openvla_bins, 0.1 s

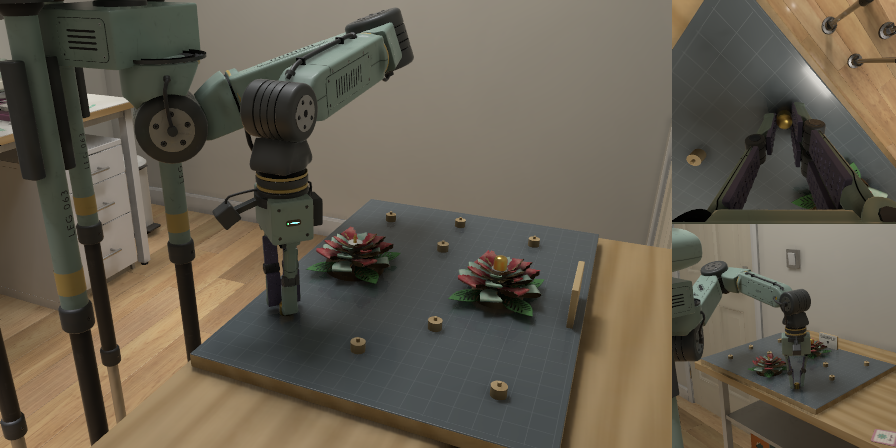R -65 94 821, 0 92 39, -36 -36 86, 16. Base. Camera 449, 0 -92 -39

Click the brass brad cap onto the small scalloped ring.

128 125 127 128 128 128 0 128 128 128
